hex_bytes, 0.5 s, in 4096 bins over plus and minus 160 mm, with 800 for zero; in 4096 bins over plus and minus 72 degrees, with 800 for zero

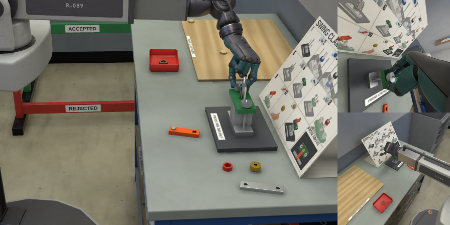R 217 682 1330, -19 94 -29, 75 -5 -66, 21, tips 16 27 122, 25 64 123, 6 63 123, -7 29 65, -17 31 57. Camera 1661, 1 50 86, 100 -3 0

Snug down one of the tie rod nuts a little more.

7FD7E88026B1832451A877F97A97F87F68787F77F886E8027F57FF8277FD7FF811
